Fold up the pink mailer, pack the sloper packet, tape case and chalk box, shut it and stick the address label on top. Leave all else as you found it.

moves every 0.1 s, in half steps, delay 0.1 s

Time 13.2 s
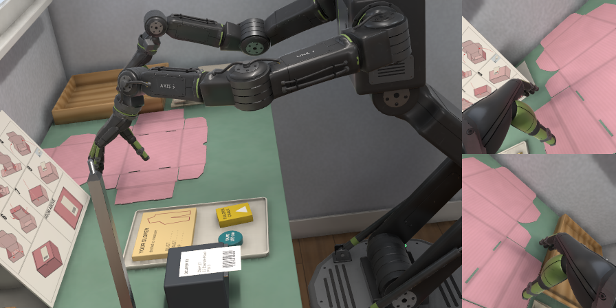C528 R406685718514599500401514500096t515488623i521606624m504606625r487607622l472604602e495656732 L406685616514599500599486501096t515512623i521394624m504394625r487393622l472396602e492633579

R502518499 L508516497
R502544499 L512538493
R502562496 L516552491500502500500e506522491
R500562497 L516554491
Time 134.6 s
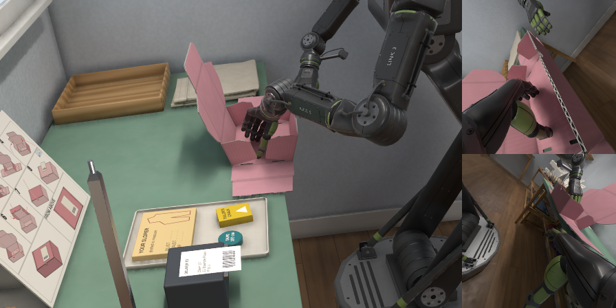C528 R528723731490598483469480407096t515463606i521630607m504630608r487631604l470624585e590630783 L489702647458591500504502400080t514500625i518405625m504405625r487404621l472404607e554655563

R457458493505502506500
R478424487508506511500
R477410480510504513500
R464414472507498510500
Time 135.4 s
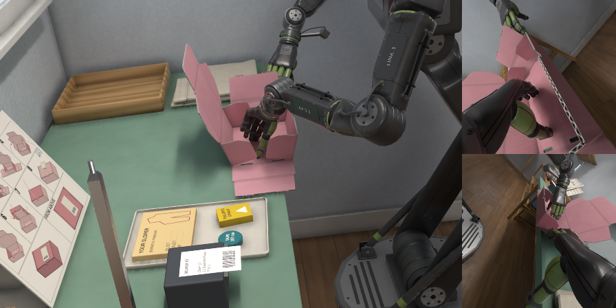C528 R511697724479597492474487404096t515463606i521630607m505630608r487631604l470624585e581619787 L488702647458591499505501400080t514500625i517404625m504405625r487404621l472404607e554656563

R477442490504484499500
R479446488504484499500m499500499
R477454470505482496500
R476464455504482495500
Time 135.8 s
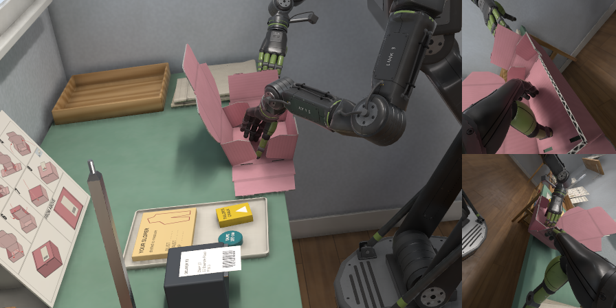C528 R507685722481598493486490402096t515463606i521630607m503629609r487631604l470624585e577618787 L488702647458591499505501400080t514500625i517404625m504405625r487404621l472404607e554656563

R483478465m501502499
Rm501502499
hold
hold
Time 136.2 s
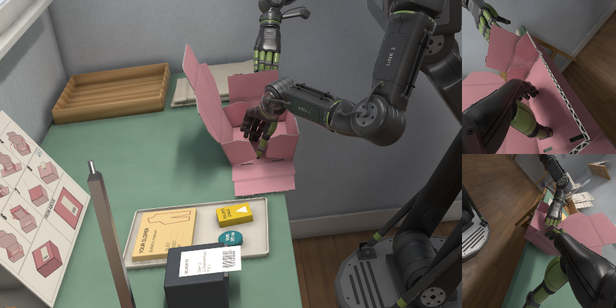C528 R504682716483598493492491401096t515463606i521630607m503630608r487631604l470624585e572624784 L488702647458591499505501400080t514500625i517404625m504405625r487404621l472404607e554656563

R500498497500498500500
R498496494501498502500t500504504i500493506m501495505r500494505l502494506
R486480475503496510500t500512510i500487510m501488510r500488510l502489511e485500496
R476466455504494519500i500487510m500488510r500488510l502488511
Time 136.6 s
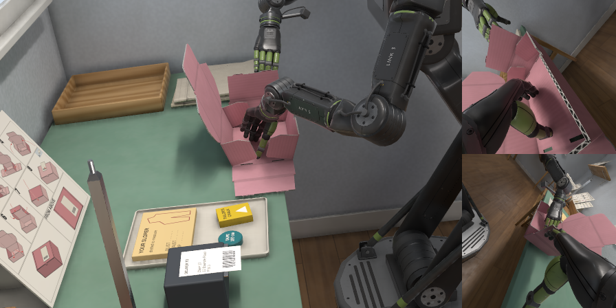C528 R503681716482598493493492401096t515465608i521626610m504628611r487628607l471620589e572624784 L488702647458591499505501400080t514500625i517404625m504405625r487404621l472404607e554656563

R479464446505496524500t500510507i500487509m500488509r500488509l500488510
R491470444507500525500t500506504i500488508m500488508r500487508l500487508
R500476450506500528500t500505503i500487507m500488506r500487506l500488507
R501482454506500528500t500504502i500486504m500488503r500487504l500492504
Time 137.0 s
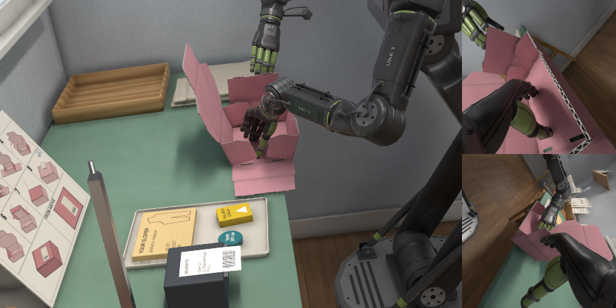C528 R499674705465594497496495400096t515478618i521610622m504610623r487612619l472602603e568626782 L488702647458591499505501400080t514500625i517404625m504405625r487404621l472404607e554656563

R495490454506500528500t500505502i500487502m500488501r500489501
R489494448507500530500t500508504i500489500m500488500r500487500l500491503
R483502448506500528500t500509504i500488500m499488500r500488500l500487502
R480510447503500528500t500510504i500487500m499488500r500487500l500487501
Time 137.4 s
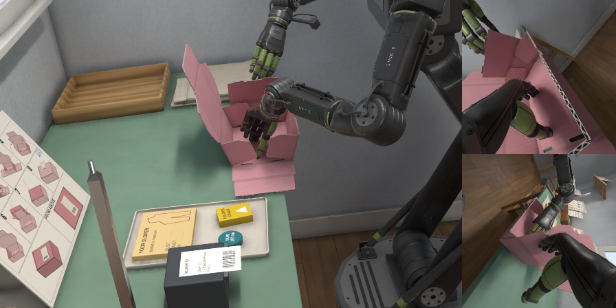C528 R497672695446584501497499400093t515485621i521593625m505593625r487595621l473590609e566632779 L488702647458591499505501400080t514500625i517404625m504405625r487404621l472404607e554656563

R477518453502500529500t500511502i500487500m500488500r500487500
R473524458502500529500i500489500m500489500r500488500l500498499
R471528462502500529500t500513500i500495500m500495500r500495500l500499500
R470530467501500527500t500512500i500499500m500496500r500495500
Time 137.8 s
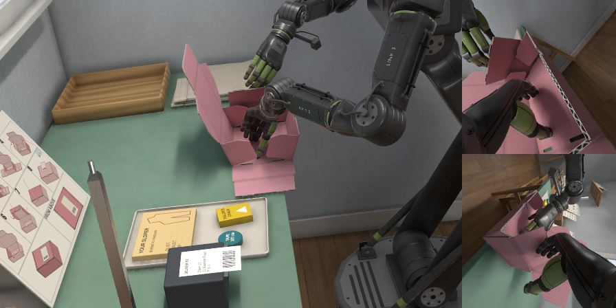C528 R491676686430572502497500400064t515497624i521575625m504578625r488580621l473579609e566644771 L488702647458591499505501400080t514500625i517404625m504405625r487404621l472404607e554656563

R472530473501500522500t500512500
R477526480502500516500t500512500
R485518494502500509500t500504500i501501501m500499500
R492512503t501518498i500495500m500495499
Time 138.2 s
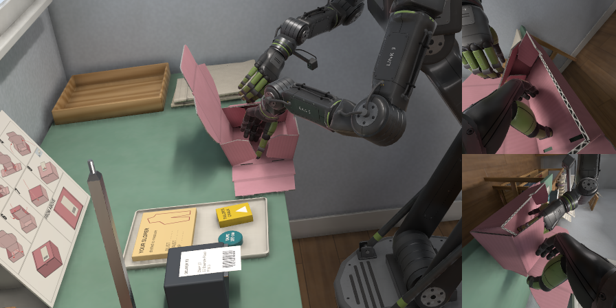C528 R485680680420560502497500400046t515512624i520570624m504576625r488577621l473579609e568652764 L488702647458591499505501400080t514499625i517404625m504405625r487404621l472404607e554656563

R495508506t502531493i500488498m500491498
R496508505t503533491i500487497m500491498
Rt499492502i502511502m500504501
Ri502520503
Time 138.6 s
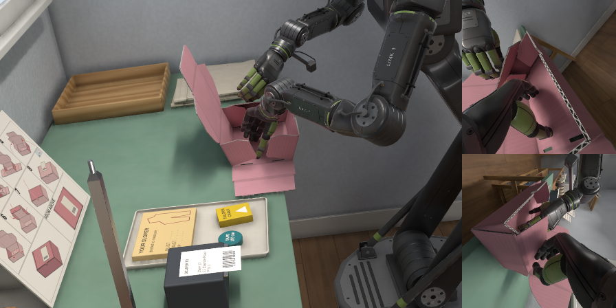C528 R485681681420560502497500400005t517542618i520558622m504567623r488577621l473579609e568652764 L488702647458591499505501400080t514499625i517404625m504405625r487404621l472404607e554656564

Ri502524504
Ri502519502
Rt500497500i502516501
hold
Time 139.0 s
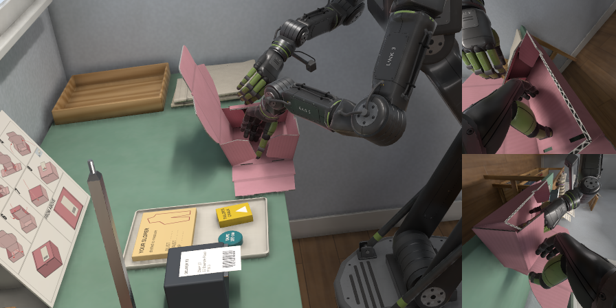C528 R485681682420560503497500400041t515519625i521574625m504575625r488577621l473579609e568652764 L488702647458591499505501400080t514500625i517404625m504405625r487404621l472404607e554656563

R501504502
R500504507
R501502512
R501502514
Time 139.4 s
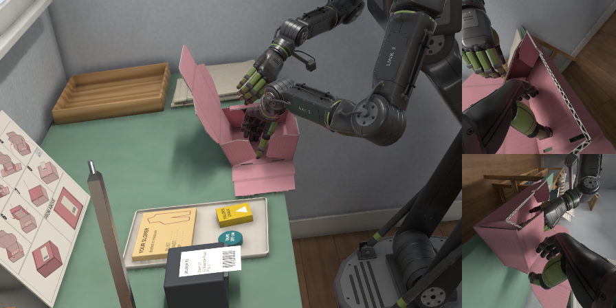C528 R485681683420559503497500400044t515518625i521580625m504575625r488577621l473579609e568652764 L488702647458591499505501400080t514500625i517404625m504405625r487404621l472404607e554656563

R501502512i502505501 L503494488
R500502507i502501501 L500452480496504495500
Ri502498500 L496414468502506496500t500502500i502502501
Ri501496500 L498402454507508492500
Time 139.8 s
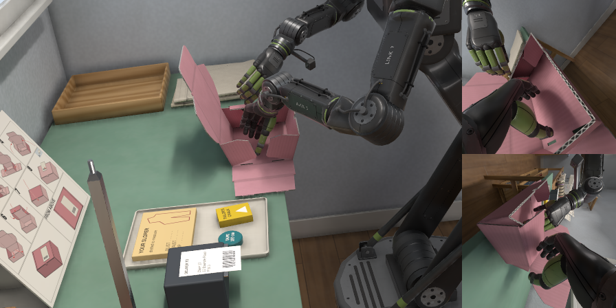C528 R485681684420560502497499400047t515518625i521585626m504575625r488577621l473579609e569650766 L488695644460592499503500400080t515500625i521405625m504405625r487404621l472404607e552654562

Ri501494500 L502410436514508485500e498450444
Ri501493500 L505420424519510478500e511448442
Ri501493500 L509446426521512474500e514458452
Ri501494499 L508484441521512472500
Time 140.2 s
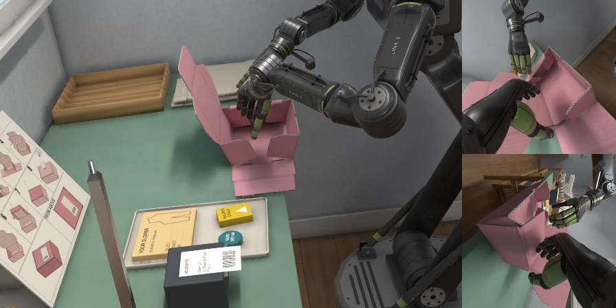C528 R484680684420560502497499400044t515518625i522579626m504575625r488577621l473579609e569650766 L489677631471595512497511401082t515502625i521405626m504405625r487404621l472404607e552643550

L508516454520510467500
Ri500498499 L507524457520510467500
L509524458520510467500
L510526460519510468500
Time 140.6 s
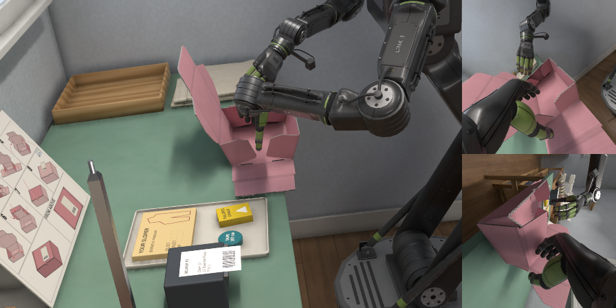C528 R484681684420560502497500400041t515518625i521573625m504575625r488577621l473579609e569650766 L491680621495596529493528404082t515502625i521405626m504405625r487404621l472404607e554641547

Ri501501501 L509526458519510468500
Ri501502501 L509524458519510468500
L506518468513508475500
Ri501503501 L505508486508504487500
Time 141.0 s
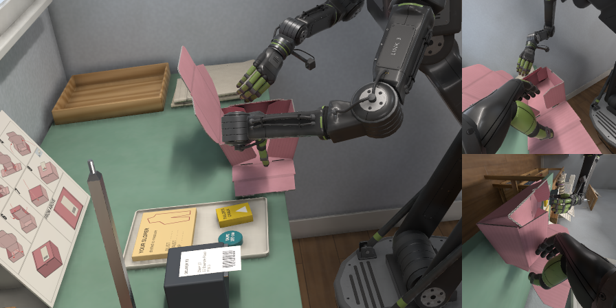C528 R484680684420560502497500400041t515518625i521573625m504575625r488577621l473579609e569650767 L494685613519589542494544410082t515502625i521405626m504405625r487404621l472404607e551643550

hold
Ri501504501 L503500500
hold
Lt505497501i501497499m500499500
Ri501504500 Lt531481500i502483495m500490500r500496500l500499500
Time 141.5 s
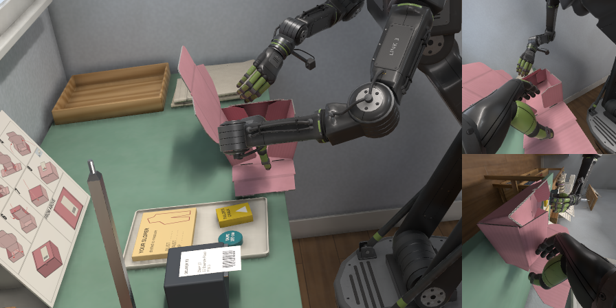C528 R485680685420560502497500400041t515518625i521574626m504575625r488577621l473579609e569650767 L494686612523587543494545411082t515502625i521405626m504405625r487404621l472404607e550644552

Lt554453488i503470488m500473497r499484497l498495498
Ri501505500 Lt552429469i504463479m500459490r498472492l494487492
Lt520419454i504468476m500455479r496464484l490480486
Lt488436460m501469480r496471483l491480484
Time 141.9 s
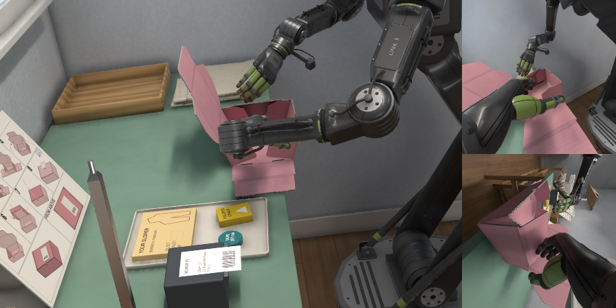C528 R484681685420560502497500400042t515518625i521574625m504575625r488577621l473579609e569650767 L494686612522587543494545411062t575447607i524370610m504370620r486382617l469397603e550644552

Li502492492r498484488l493484485
Lt486486491i501497497m500495494r499491491
Ri500505501 Lt494495497r500494494l498495494
L498514507504502499500
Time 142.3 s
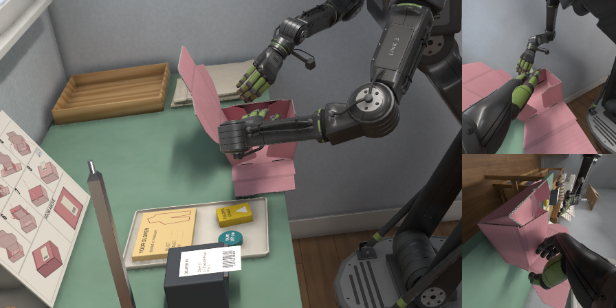C528 R484681685420560502497500400042t515518625i521575625m504575625r488577621l473579609e569650767 L494686612522587543495545411030t558397575i527357597m504348603r483358600l461380589e550644552

L493544518514504499500r500498498l499496495
L494560522519506498500t501501500
L497556520516504498500t501500500
R502500503i501503500 L501540512509502498500t499500500
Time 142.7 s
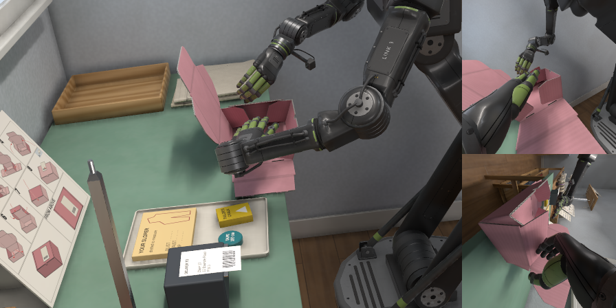C528 R484681685420560502497500400043t515518625i520576626m504575625r488577621l473579609e569650767 L493695616525582551493554416030t556396574i527356597m504347602r483355597l460378587e546648559

R502496506i502503500 L507524502
R502492506 L512512499l500500499
R502490503i502502500 L516510498l499500500
R502490503i501501500 L517510500l499500500
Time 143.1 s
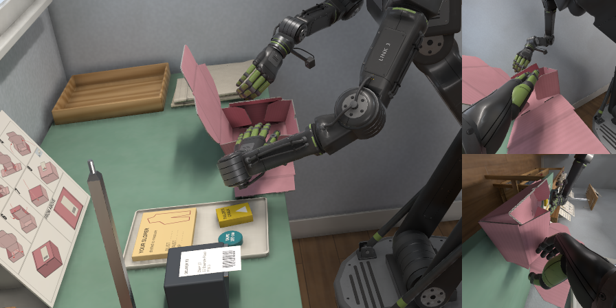C528 R484680685420560503497500400043t515518625i521577625m504575625r488577621l473579609e569649767 L494700617525581554492557418030t555396574i527356597m504347602r483355597l461376585e545650563

R501494502 L520512500
L520512500l500500499
L522512499l500501501
L519510498l500502501
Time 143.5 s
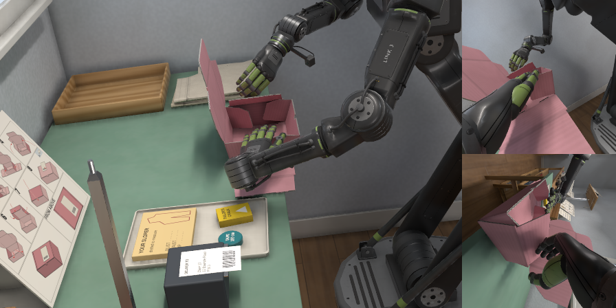C528 R485679686420560503497500400042t515518625i522575625m504575625r488577621l473579609e568649768 L497702617525581554492557418030t555396574i527356597m504347602r483355597l460375583e548651562

Ri500503501 Ll499502501
Ll499501500
Ll498501499
Ri500504500 Ll498500498
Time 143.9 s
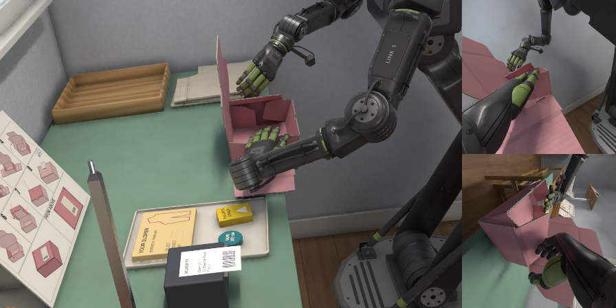C528 R485679686420560503497500400042t515518625i521574626m504575625r488577621l473579609e568648768 L499703617525581554492557418030t555396574i527356597m504347602r483355597l461377586e550652561

Ll498499497
L502502499499500498500l497499496
L498504497498500504500l497498495
Ri500504501 L494508495498500511500l497498495
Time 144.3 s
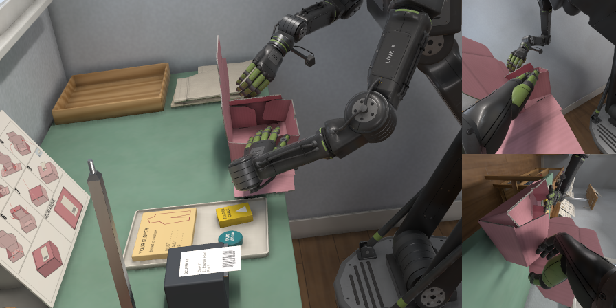C528 R485679686420560503497500400042t515518625i521575625m504575625r488577621l473579609e568648768 L499703617524581554491557418030t555396574i527356597m504347602r483355597l460377585e550652561

L491510494498500514500l497497494
L488512497498500514500l498497494
Ri500504500 L483512500497500512500l498497494
L483514500497500510500l498498494
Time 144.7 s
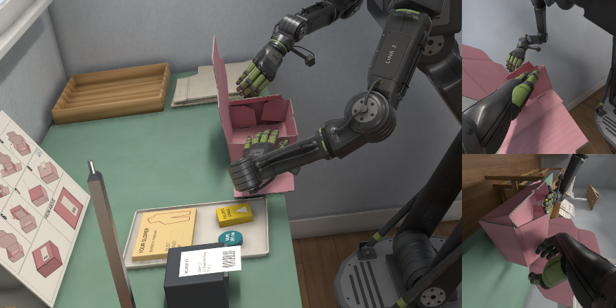C528 R485679686420560503497500400042t515518625i521575626m504575625r488577621l473579609e568648768 L495704616516583554485556419031t555396574i526354594m504347602r483355597l460374582e549652562

L486516501498500507500l497498494
L487518500495500504500i501503503l496499495
Ri501503500 L490520500494500502500i501503504l496500497
L493522500494498502500i501504505l496501499
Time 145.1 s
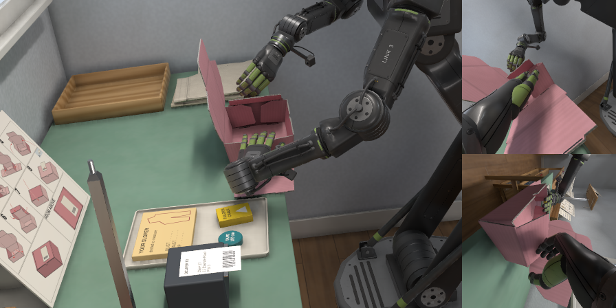C528 R485679686420560503497500400043t515518625i520576626m504575625r488577621l473579609e568649768 L492706616510583555481556419030t555396574i526355594m504347602r483355597l460370574e547652564

L497520500i501505505l496502500
Li502505506l495502501
Li502505506l495503502
L503518500i502505505l495504503
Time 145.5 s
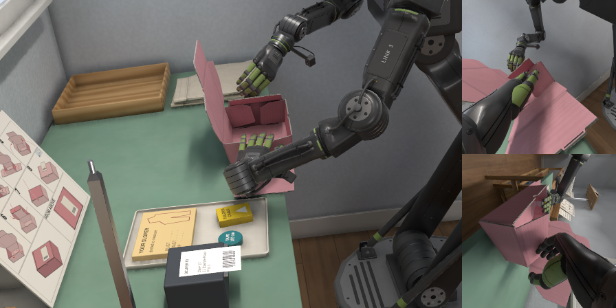C528 R485679686420560503496500400043t515518625i521576625m504575625r488577621l473579609e568649768 L491706616508583556480556420030t555396574i526355595m504347602r483355597l460369573e546652565

Li502505506l495504503
Ri501502500 L503520500492500496500r499501501l495505505
L504522502491500502500i503505505l495505505
L508524501491500502500i503505506l495505505
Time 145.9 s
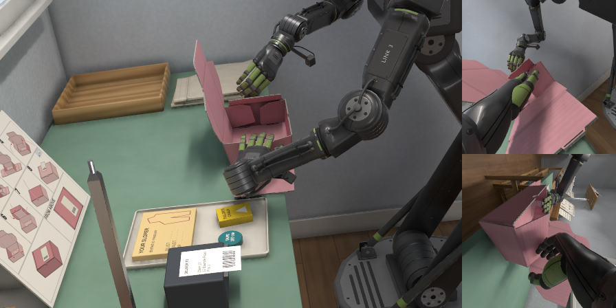C528 R485679686420560503496500400042t515518625i521576625m504575625r488577621l473579609e568649768 L490706616507582557479557420030t555396574i526356596m504347602r482355597l459369574e546652565

L513524500490500500500l495505506
Ri501502500 L516524501r501500500l496505505
L520524503i505506507l497505505
L518526504l497505505e510500493
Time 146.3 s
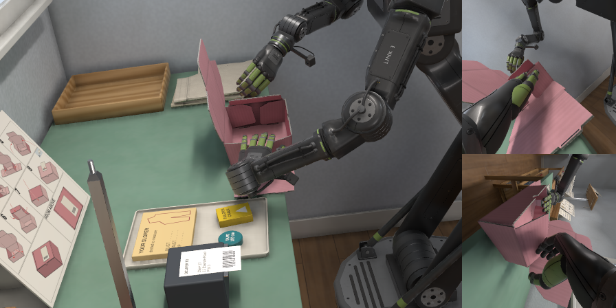C528 R485679686420560503497500400042t515518625i521576625m504575625r488577621l473579609e568649768 L491706616504582557478556420030t555396574i524355595m504347602r482356598l457372577e548652564

Ll498505505
L514526505489500498500i507507508l498504503
Li508508508l498504503
Ll498503502
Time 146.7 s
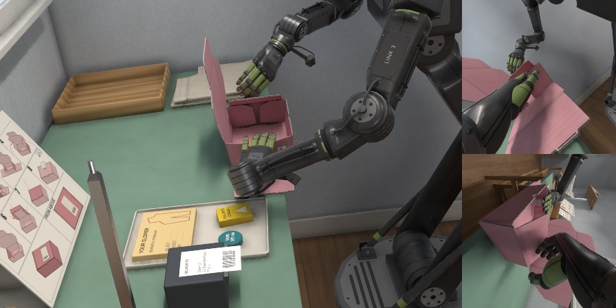C528 R485679686420560503497500400042t515518625i521576625m504575625r488577621l473579609e568649768 L492706616504582558479557421030t555396574i524355595m504347602r483356598l458374580e549652563

Ri501503501 Li509508508l498503501
Li508508508l498502501
L510526510l498502500
L507520520l499505505
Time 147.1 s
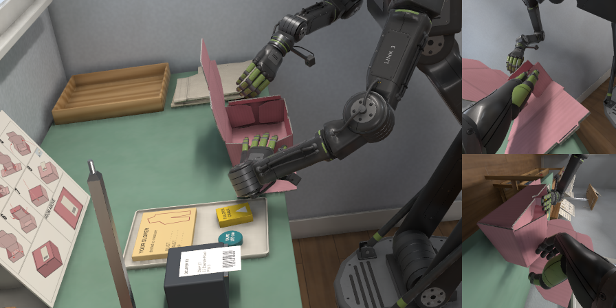C528 R484679686420560503497500400042t515518625i521575626m504575625r488577621l473579609e568649768 L492707616505582557479557420029t555396574i528357597m504347602r483356598l458374579e549652563

L507520530488504501500l500507507
L509522536i505508508l499505506
Ri500503500 L511524537l499504506
L511528534
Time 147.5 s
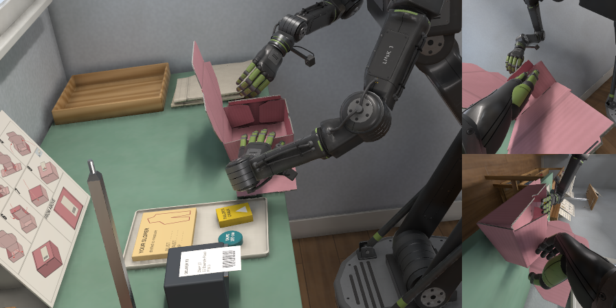C528 R485679686420560503497500400042t515518625i521576626m504575625r488577621l473579609e568649768 L491706621506582557478557421029t555396574i526358598m504347602r483355598l459375580e548653565

L512530526l499505506
Lt499500500l499506507
L514528499491500502500t499500500
L512526496t499500501i506507508l499505507
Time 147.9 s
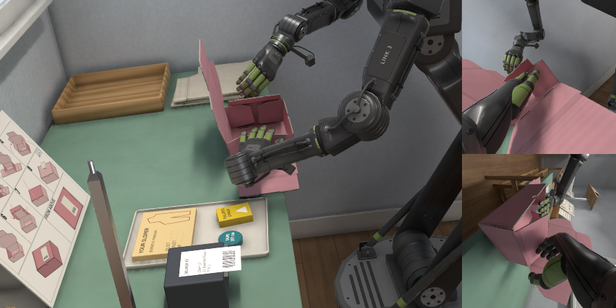C528 R485679686420560503497500400043t515518625i521576625m504575625r488577621l473579609e568649768 L491706626506583556478556420029t556396574i527358598m504347602r483355598l459375581e547654567

Lt498499501
L512526499i506507508l499506508
L514526505492500496500t499500501i506507508l499507508
Ri501501500 L513524510492500493500t500500501i506507508l499506507
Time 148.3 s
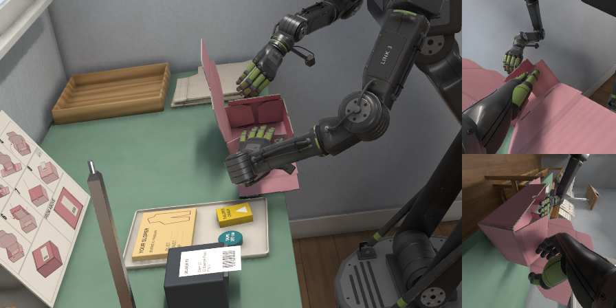C528 R485679686420560503497500400043t515518625i521576625m504575625r488577621l473579609e568649768 L491706627506583556478556420030t556396575i527355596m504347602r483355598l460375582e547654567

L512524513492498493500t501500500i506509509l499507508
L508516511494498495500i504510510
L508514507493498498500t497498500
Li502506506l500503503
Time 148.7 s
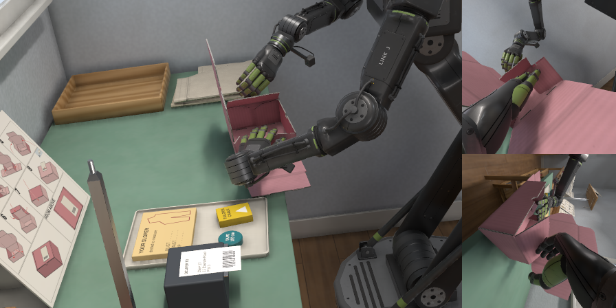C528 R484679686420560503497500400042t515518625i521576625m504575625r488577621l473579609e568649768 L492707629511583555480556420030t559397574i531358599m504347602r483355598l459382590e546654569

Ri500501501 Lt495498500l501502502
Lt493497500i501505505l501501500
R502498496500498500500 Lt492497500l501499499
R504494485500494500500 Lt496499500i500504505l500498498
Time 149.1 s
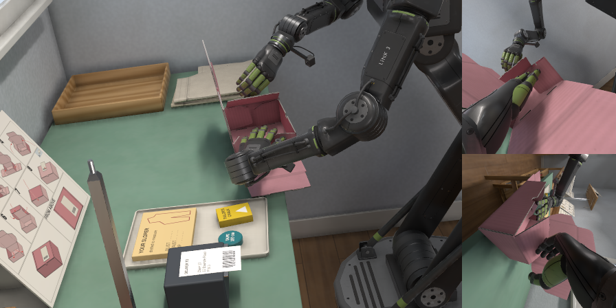C528 R485679686420560503497500400042t515518625i521576626m504575625r488577621l473579609e568649768 L493708629511583555481556419030t558397574i531358598m504347602r483355598l460384592e546655569

R501496474500488500500 Lt495499501i499504505l500497497
R495504474500482500500i501503500 Li499504505
R487514480500484500500 Lt496499501i498508508l500497497
R484522489500490500500i501505500 Lt495498500i498508509l500496495
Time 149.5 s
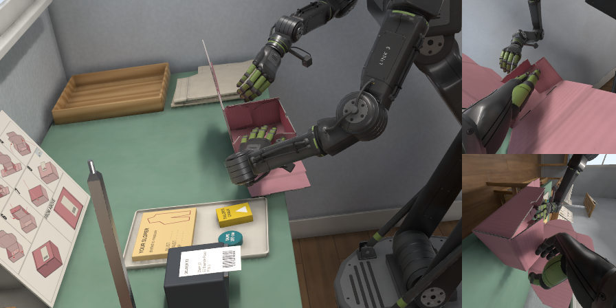C528 R484679681420560495506500400041t515518625i521573626m504575625r488577621l473579609e564647768 L493708629511583555481556419031t558397574i529355596m504347602r483355598l461381589e546654569

R484526495501494502500 Li498507507l500496495
R483530498500498503500i500505500 Lt495498501i499504504
R486534498 Lt494498501i499505505l499499499
R493536498500500497500 Lt493498501i500503503l499499499
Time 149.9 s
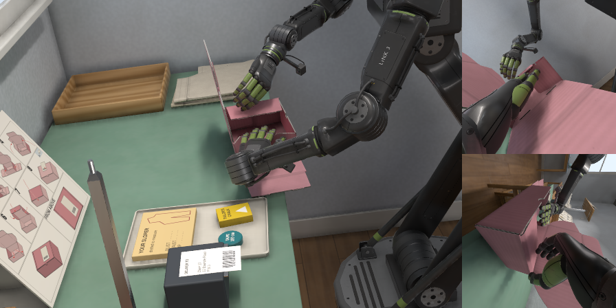C528 R480685679420559492510499401043t515518625i521577625m504575625r488577621l473578609e560646767 L493708629511583555481556419029t558396574i526358599m504347602r483355598l461377584e546655569

R497534500502500493500 Li500503503
R498526501502500493500 Lt493499501
R500518503502500493500i501499500 Lt494499501i501503503
R499512506i502498500 Ll499499500
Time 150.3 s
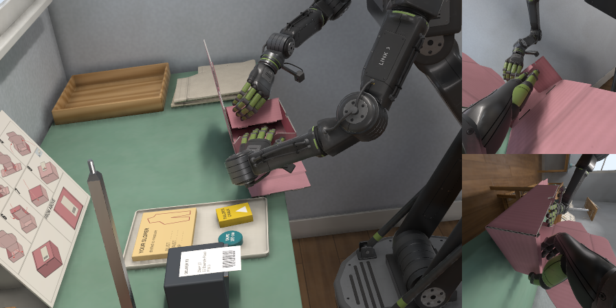C528 R479691679422562492510500401044t515518625i520579625m504575625r488577621l473578609e559647765 L493708629511583554480556419029t555396574i526357597m504347602r483355598l461376583e546655569

R500508507502500496500i502497500 Lt494499501
R500506507 Ll499501501
R501502504i501497500 Lt494499501i501504504l499500500
Ri500497500 Lt495499501i501503503l499501501
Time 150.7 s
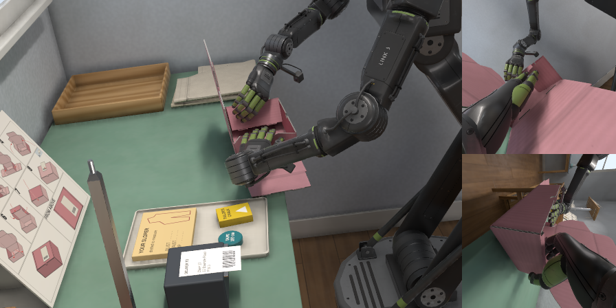C528 R479692680424564492510500401043t515518625i522578625m504575625r488577621l473578609e558646765 L493708629511583554480555419029t553396575i526357597m504347602r483355598l460376583e547655569

Ri500496500 Lt496499501l499501502
R501502502500498500500t500505500i499500500m500495500r500495500l500496500
R498510501500494497500 Lt497499500i502502503l500502502
R494516505502494496500t500505500m500495500r500495500l500496500 Lt498499500
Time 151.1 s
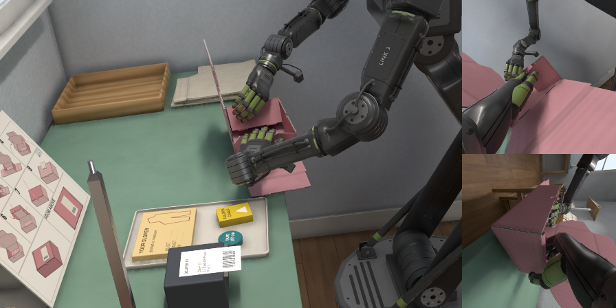C528 R479693680424565491511500401040t515520625i521577625m504573625r488574621l473576609e557646765 L493708629511583554481555419028t552395575i526358597m504347602r483355598l459376584e547655569

R493516508502496493500t500505500m500495500r500495500l500495500 Lt499499500i502503504
R496512508501498492500t500505500m500495500r500495500 Lt500499500
R498510507501500492500t500505500m500500499r500495500l500495500 Lt501500499
R499508508501500492500t500505500m500501500r500495500l500495500 Lt503501499i501504505
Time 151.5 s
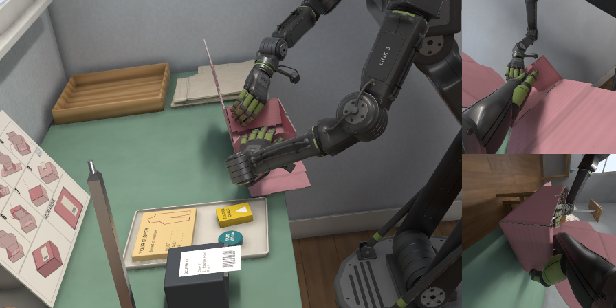C528 R478696681428568490514500401032t515526625i521578625m504568625r488568621l473571609e553643766 L492708629511583554481555419029t552395575i527356596m504347602r483355598l460378586e547655569

R499508508t500505500r500495500l500495500 Lt501500499
R497508510t500505500r500495500l500495500 Lt502500499i500505506
R499504508t500504500r500501500l500495500 Li500505506
R499502508t500505500r500501500l500495500 Lt503500499l500499499
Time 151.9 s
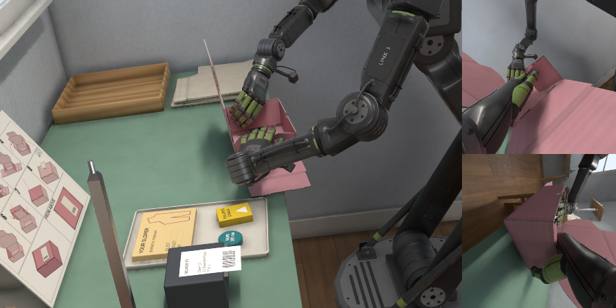C528 R477698682430571490514500401027t515532625i521578625m504570626r487564622l473565609e551641767 L492708629511583554481555419029t553395575i527356596m504347602r483355598l460378586e547655569

Rt500505500l500495500 Li500504505
Rt500505500l500495500
R500496503t500505500l500495500 Lt502501500i500504505
R500492503t500505500l501500500 Lt502501500
